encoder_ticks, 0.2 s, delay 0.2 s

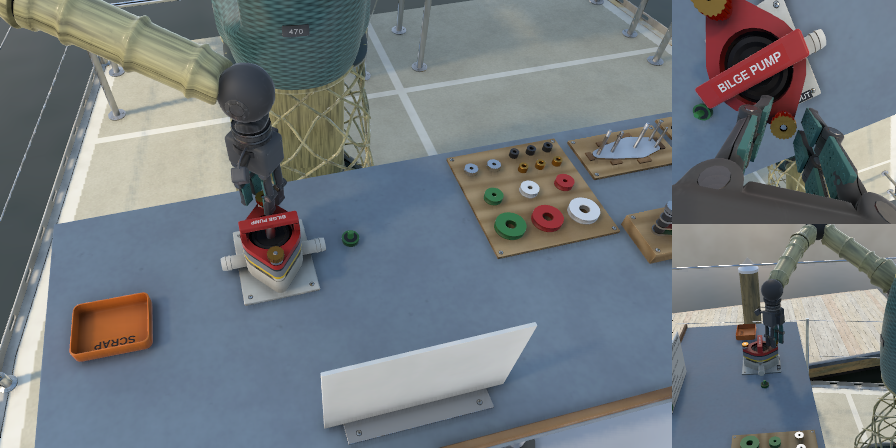R joints 122 36 59 118 109 70 -73, 629 -88 122, 0 0 -100, -58 -81 0, 37. Torso joints 597. Base. Camera 1305 -17 879, -62 6 -78, 10 100 0
3438,2462,2715,3392,3284,2839,1213,37,597,0,0,2048

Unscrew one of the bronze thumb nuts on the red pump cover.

3484,2438,2659,3391,3318,2795,1760,37,597,0,0,2048
